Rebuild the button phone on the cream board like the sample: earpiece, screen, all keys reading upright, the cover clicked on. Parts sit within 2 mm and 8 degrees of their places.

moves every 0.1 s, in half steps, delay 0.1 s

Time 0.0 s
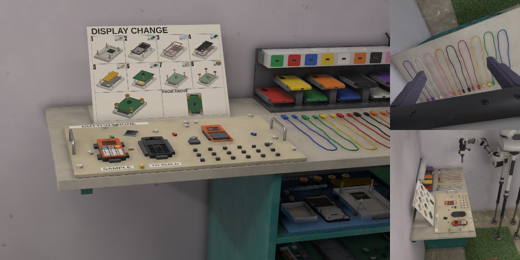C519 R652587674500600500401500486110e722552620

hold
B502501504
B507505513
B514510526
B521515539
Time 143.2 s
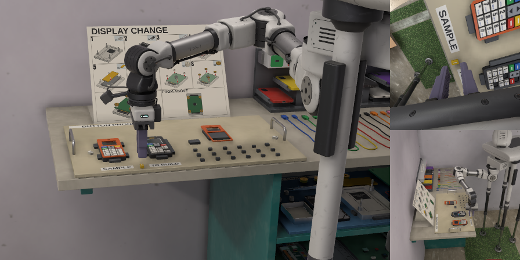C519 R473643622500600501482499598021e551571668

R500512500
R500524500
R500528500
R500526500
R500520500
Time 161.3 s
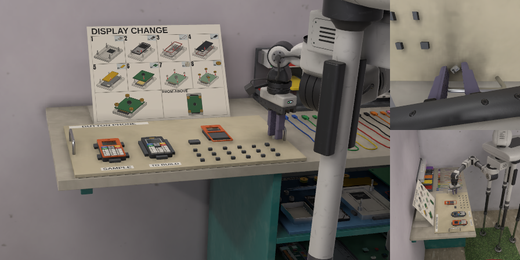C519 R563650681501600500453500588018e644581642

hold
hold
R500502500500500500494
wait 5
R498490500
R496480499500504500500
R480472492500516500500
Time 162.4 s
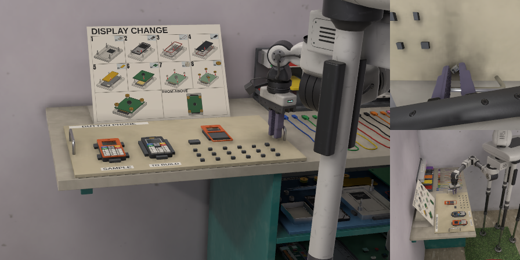C519 R563648681501600501453500588016e644581642

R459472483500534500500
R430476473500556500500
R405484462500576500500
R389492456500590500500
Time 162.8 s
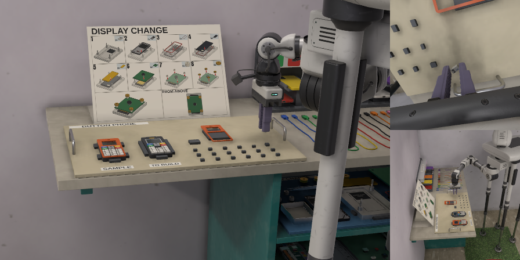C519 R549643675501600501490499599013e636576650

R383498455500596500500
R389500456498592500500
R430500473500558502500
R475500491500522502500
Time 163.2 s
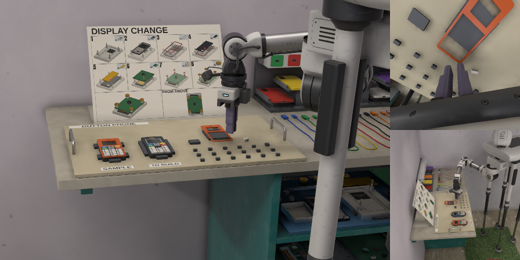C519 R529642667501600500544499590010e620574660

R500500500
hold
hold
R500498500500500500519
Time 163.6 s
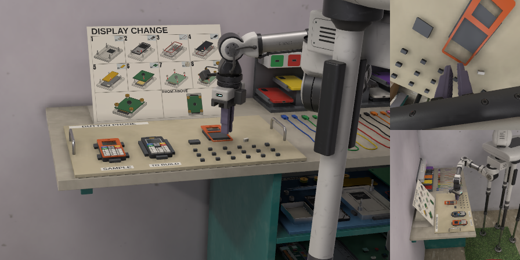C519 R528642667500600501548499588010e618573662

R500494500
R500492500
R500494500
hold
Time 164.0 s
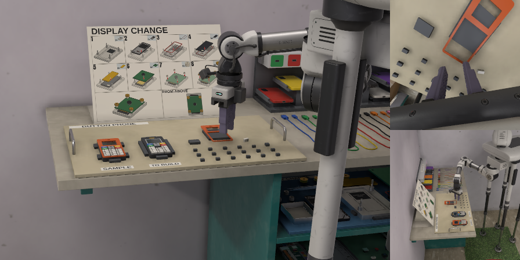C519 R528641667501600501548499588029e618573662

hold
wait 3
R507500503503504505492
R514500507507510511500
R525502511512518518500
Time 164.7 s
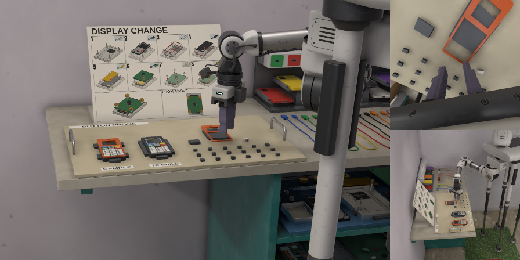C519 R528641667499600502549499587029e619573661

R530504514516524525500
R537508516519528529500
R537512518523528528500
R535516517522526526500
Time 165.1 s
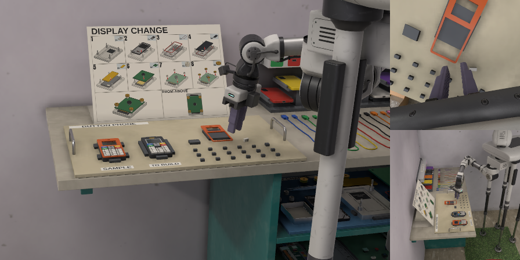C519 R534642670484598514562499578021e634576652

R530516516519524522500
R523512511516518515500
R516508507510512510500
hold
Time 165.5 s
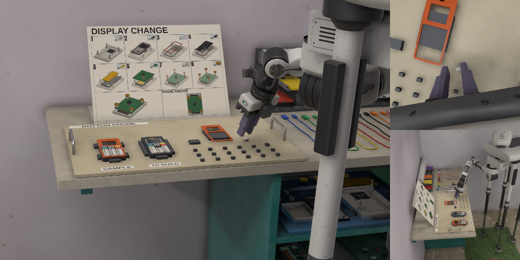C519 R541645673473591531574499567021e646583640

hold
R500502500
hold
hold
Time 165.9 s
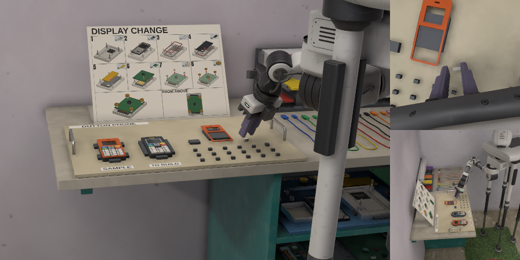C519 R542646674472590533576499565021e647585638

R502508500
R504518499
R504518499
R502514502
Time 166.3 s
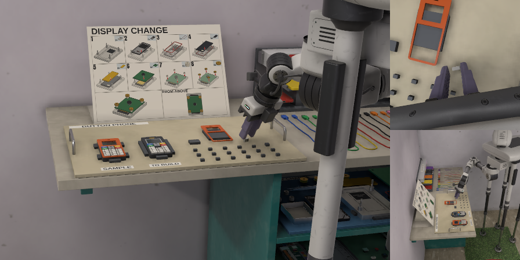C519 R542648674472590533576499565021e648586638

R500510500
R500506500
hold
hold
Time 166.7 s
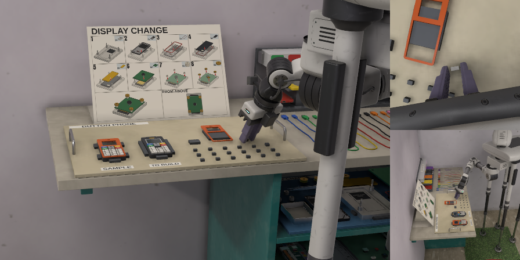C519 R543650674472590533576499565021e648587638

R500500500502500500488
hold
hold
hold
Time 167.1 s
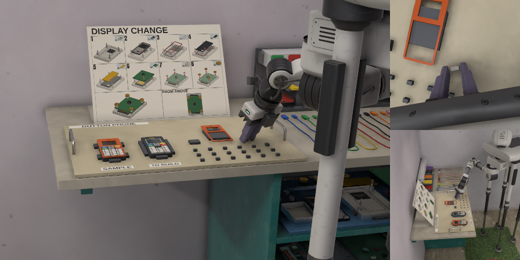C519 R543650674472590534576499565014e648587638

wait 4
R500490500
R500480500498498498500
R493476497495492495500
R480476492490484490500
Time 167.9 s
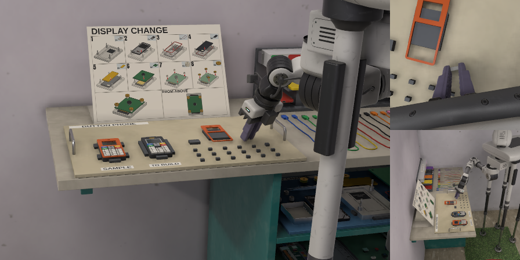C519 R543648674473590533576499565014e648586638

R466482487483470481500
R455488484478460474500
R448496479476454468500
R446498478478452466500
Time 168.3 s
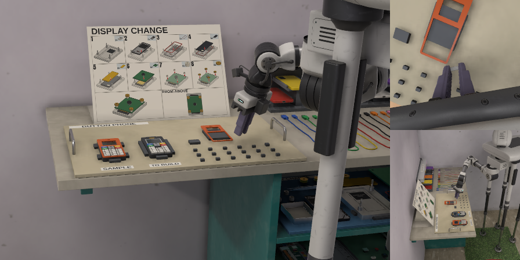C519 R536644671479596518561498579014e638578648

R444500478481450463500
R444500480485450462500
R444502480489450461500
R446502480491452461500
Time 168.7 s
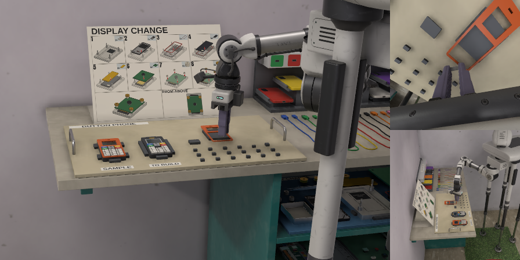C519 R524644667502600501529499596014e613571664

R446500478495452460500
R446500478501450459500e353492519
R446502478505450460500
R444506480507450459500e350484491
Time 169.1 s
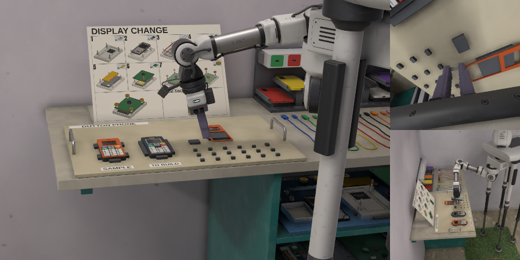C519 R513644662531595502494500600014e583569671

R448510481508454463500e359472477
R455512484509460469500e383484473
R468514487510470479500
R478516493507480486500
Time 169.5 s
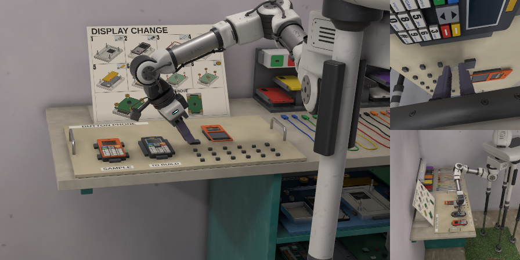C519 R502645658552583521461500592014e554565667

R489510498
hold
R500500500
hold
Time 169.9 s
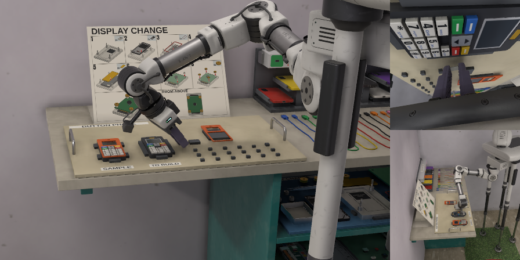C519 R499647657555579529453500588014e547567665

hold
R500504500500498502500
R500508500
hold
R500504498500500502510
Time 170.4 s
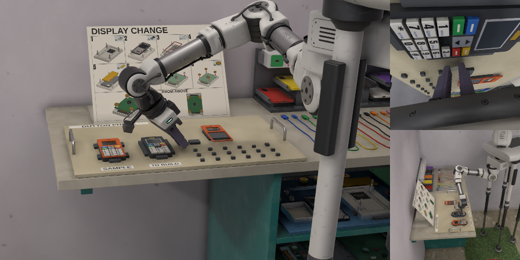C519 R499648657554579529453500588014e547567666

R500502498500500502507
R500502500
hold
hold
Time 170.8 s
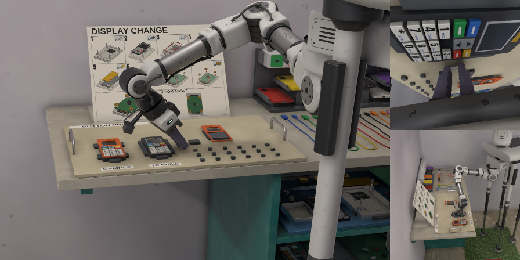C519 R499649657553580529453499588014e547567666

hold
hold
hold
hold
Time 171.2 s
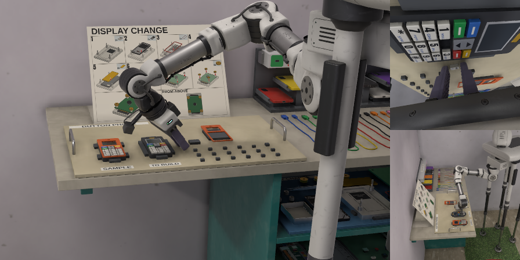C519 R499649657553580529453499588021e547567666

R500498500497500507500
R500498500491500516500
R500496500486500528500
R500496500480500537500
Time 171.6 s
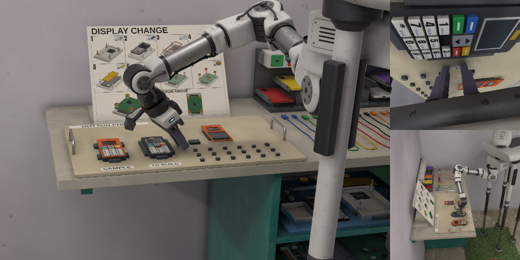C519 R499649657547585526453499588021e551567667

R500496500477500542500
R500496500475500545500
R500498500477500542500
R500498500480500537500
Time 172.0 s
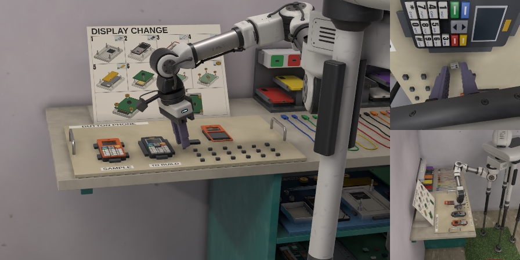C519 R499648657518598511453499588021e571567671

R500500500484500528500
R500500500490500519500
hold
R500500498498500502500
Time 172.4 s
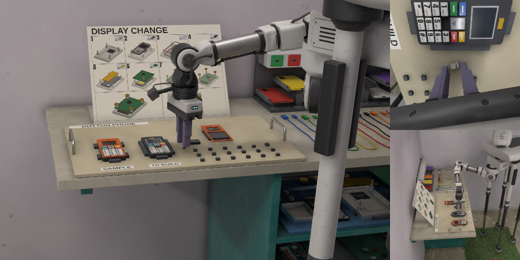C519 R499648657500600501453499588021e587573671

hold
R500500500
hold
R498506500
R498510498500502498500
R498510498
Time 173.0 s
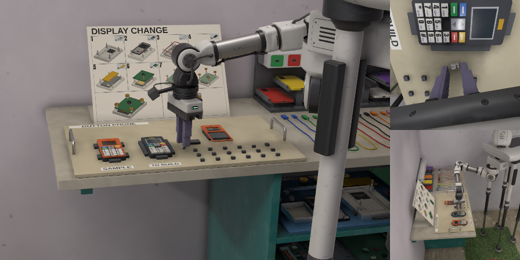C519 R499648657500600501453499588021e587573671

R500506500
hold
hold
R500500500500500500488
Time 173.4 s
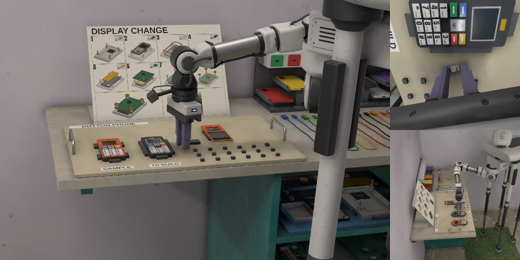C519 R498650657501600501454500589021e586574671

hold
hold
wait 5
R500490500
R498478500500496502500
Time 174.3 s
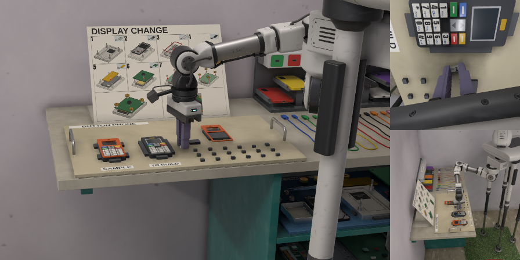C519 R498650657501600501454500589014e586574671

R493472497500482502500
R484474493500464500500
R472478486500436498500
R463486482500414500500
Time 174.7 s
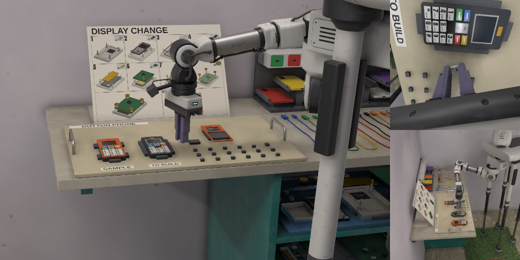C519 R497645656500600501442499582014e585572671

R459492481500400500500
R456498479500396500500
R459504481500400500500
R463510482500410500500
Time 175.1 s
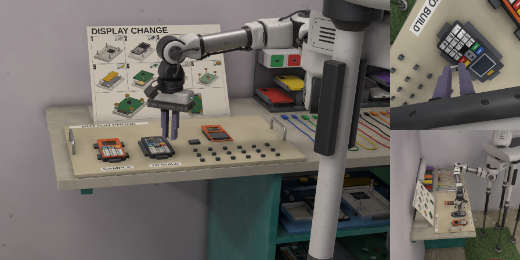C519 R488643652500600501404500527014e576573672

R473512488500434500500
R484512491500458500500
R493508495500478500500
hold
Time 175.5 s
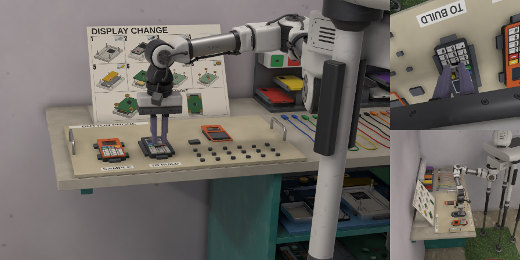C519 R482645649501600501403501477014e570576672

hold
hold
R500504500
R500510500
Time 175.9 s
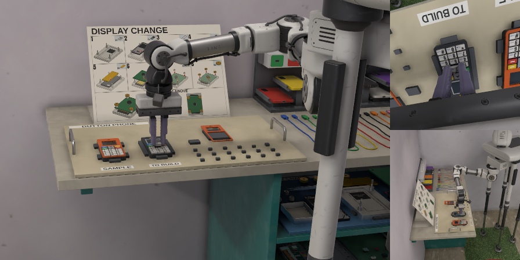C519 R482645649501600501403501474014e569576672

R500510500
R500508500
hold
R500502500
